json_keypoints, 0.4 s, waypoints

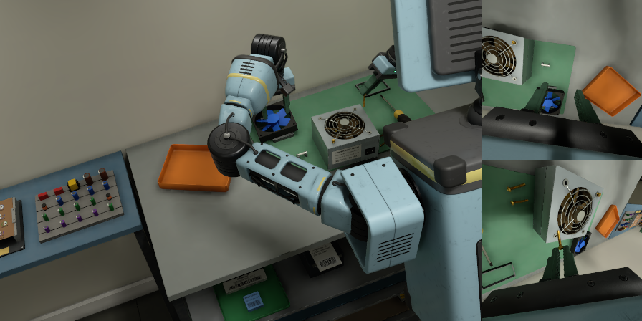R 605 8 164, 16 61 -78, -40 76 52, 8. L 561 295 221, 0 -1 -100, 3 100 -1, 52. Base. Camera -572 575 1235, 69 -10 -71, -26 -96 -13
{"right": {"points": [585.9, -65.6, 257.2, 610.3, -3.1, 156.7, 598.9, 18.4, 171.4]}, "left": {"points": [560.2, 296.2, 341.1, 561.8, 331.1, 220.8, 559.6, 259.6, 221.3]}, "base": [0.0, 0.0, 0.000]}

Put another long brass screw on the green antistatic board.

{"right": {"points": [590.8, -88.1, 257.7, 590.8, -30.9, 151.4, 603.4, -12.4, 164.5]}, "left": {"points": [560.0, 296.2, 341.4, 561.6, 331.2, 221.2, 559.4, 259.6, 221.7]}, "base": [-0.1, 0.1, 0.000]}
